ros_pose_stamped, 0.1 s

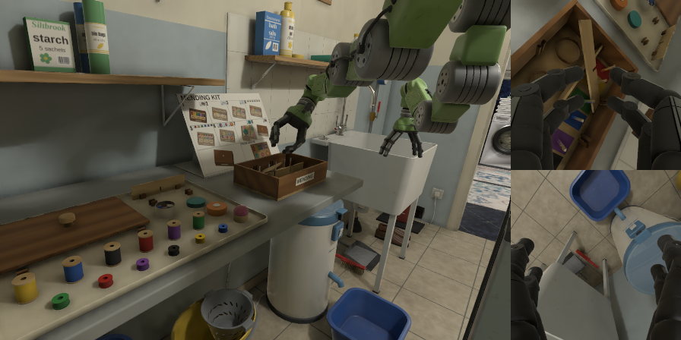R 293 -584 61, 0 0 -100, 68 73 0, 126, tips 18 -74 147, 18 74 147, -18 74 147, -18 -74 147. L 504 -38 129, 1 70 -71, 73 48 49, 26, tips 18 21 146, 18 -21 146, -18 -21 146, -18 21 146. Base. Camera -33 688 331, 63 -71 -31, -74 -67 5
right_pose: {position: {x: 0.2925, y: -0.5838, z: 0.0610}, orientation: {x: -0.368, y: -0.930, z: -0.002, w: 0.001}}
right_gripper: {position: 0.1261}
right_thumb: {thumb_x: 0.0184, thumb_y: -0.0738, thumb_z: 0.1467}
right_index: {index_x: 0.0184, index_y: 0.0737, index_z: 0.1467}
right_middle: {middle_x: -0.0184, middle_y: 0.0737, middle_z: 0.1467}
right_ring: {ring_x: -0.0184, ring_y: -0.0737, ring_z: 0.1467}
left_pose: {position: {x: 0.5036, y: -0.0385, z: 0.1292}, orientation: {x: -0.371, y: -0.847, z: -0.351, w: 0.148}}
left_gripper: {position: 0.0261}
left_thumb: {thumb_x: 0.0183, thumb_y: 0.0213, thumb_z: 0.1464}
left_index: {index_x: 0.0184, index_y: -0.0208, index_z: 0.1463}
left_middle: {middle_x: -0.0184, middle_y: -0.0211, middle_z: 0.1465}
left_ring: {ring_x: -0.0184, ring_y: 0.0210, ring_z: 0.1462}
base: {forward: 0.0000, left: 0.0000, turn_left: 0.000}

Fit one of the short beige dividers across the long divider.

right_pose: {position: {x: 0.2923, y: -0.5839, z: 0.0611}, orientation: {x: -0.368, y: -0.930, z: -0.002, w: 0.001}}
left_pose: {position: {x: 0.5016, y: -0.0367, z: 0.1277}, orientation: {x: -0.368, y: -0.847, z: -0.356, w: 0.141}}
left_gripper: {position: 0.0252}
left_thumb: {thumb_x: 0.0183, thumb_y: 0.0202, thumb_z: 0.1464}
left_index: {index_x: 0.0184, index_y: -0.0198, index_z: 0.1463}
left_middle: {middle_x: -0.0184, middle_y: -0.0205, middle_z: 0.1459}
left_ring: {ring_x: -0.0184, ring_y: 0.0200, ring_z: 0.1462}
base: {forward: 0.0001, left: -0.0001, turn_left: 0.000}
